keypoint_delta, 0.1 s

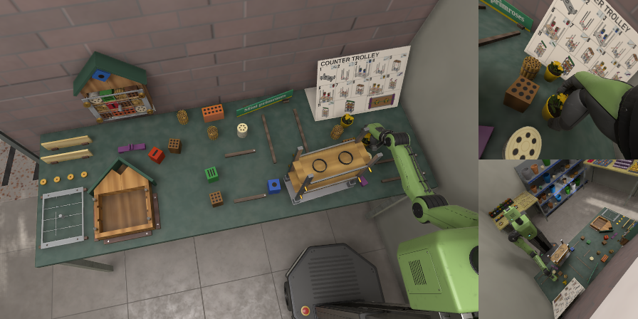R 569 1321 644, 0 100 0, -19 0 98, 45, tips 15 17 124, 24 77 126, 6 76 125, -10 38 60. Base. Camera 1381, -1 92 38, 100 1 0

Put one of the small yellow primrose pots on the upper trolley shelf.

R500472500497501514503501486t500509499i499494499m500496499r500500500 B500500500
